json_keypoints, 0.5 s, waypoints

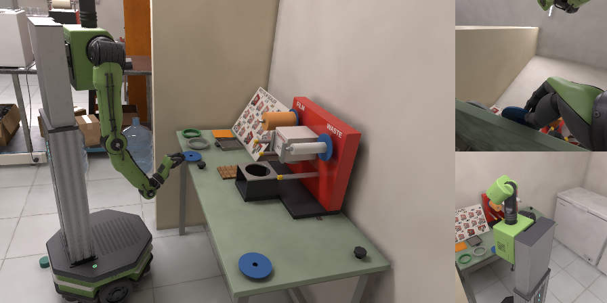R 367 -211 17, 99 12 0, 0 0 100, 0, tips 15 39 124, 24 53 126, 7 53 125, -10 41 58. Base. Camera -283 -1483 775, 52 73 -44, 83 -55 8
{"arm": {"points": [247.8, -225.4, 16.9, 366.9, -210.6, 7.1, 366.9, -210.5, 27.1], "thumb": [15.3, 38.6, 123.8], "index": [23.7, 52.5, 125.7], "middle": [6.6, 52.5, 125.2], "ring": [-10.1, 40.5, 58.4]}, "base": [0.0, 0.0, 0.000]}

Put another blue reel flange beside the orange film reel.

{"arm": {"points": [289.0, -227.2, 83.7, 406.4, -210.8, 62.4, 408.1, -209.6, 82.3], "thumb": [17.2, 54.7, 117.4], "index": [21.2, 44.2, 122.5], "middle": [5.7, 44.7, 121.0], "ring": [-10.1, 41.2, 56.9]}}
